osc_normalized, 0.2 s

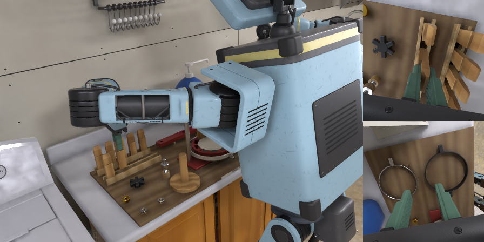R 397 -386 259, -1 1 -100, -100 -2 1, 38. L 481 358 146, 1 0 -100, 100 -6 1, 10. Base. Camera -461 747 679, 73 -54 -42, -62 -78 -8

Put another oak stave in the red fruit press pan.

[0.000, 0.000, 0.000, 0.000, 0.000, 0.000, 0.30, -0.038, -0.180, 0.189, -0.001, 0.005, -0.351, 1.00, 0.000, 0.000, 0.000]
